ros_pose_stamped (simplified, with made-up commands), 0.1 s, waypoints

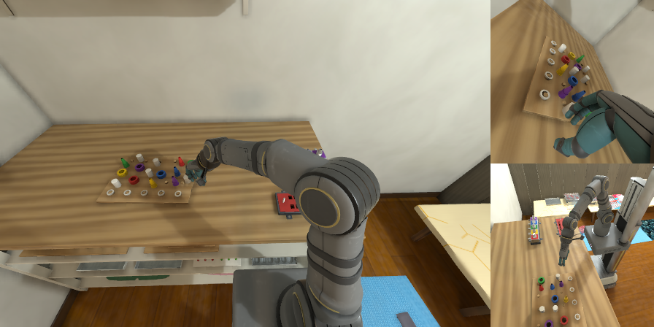R 436 314 75, 0 0 -100, 57 82 0, 32, tips 13 17 104, 20 62 105, 5 61 105. Base. Camera 20 157 584, 70 -2 -72, -3 -100 0
pose: {position: {x: 0.4356, y: 0.3135, z: 0.0747}, orientation: {x: -0.296, y: -0.955, z: 0.000, w: 0.001}}
gripper: {position: 0.0321}
thumb: {thumb_x: 0.0129, thumb_y: 0.0169, thumb_z: 0.1045}
index: {index_x: 0.0202, index_y: 0.0618, index_z: 0.1052}
middle: {middle_x: 0.0052, middle_y: 0.0614, middle_z: 0.1054}
base: {forward: 0.0000, left: 0.0000, turn_left: 0.000}

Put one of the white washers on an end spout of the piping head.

pose: {position: {x: 0.4252, y: 0.3717, z: 0.0748}, orientation: {x: -0.295, y: -0.955, z: 0.000, w: 0.001}}
gripper: {position: 0.0315}
thumb: {thumb_x: 0.0130, thumb_y: 0.0168, thumb_z: 0.1045}
index: {index_x: 0.0203, index_y: 0.0616, index_z: 0.1051}
middle: {middle_x: 0.0051, middle_y: 0.0609, middle_z: 0.1056}
base: {forward: 0.0003, left: -0.0004, turn_left: 0.000}
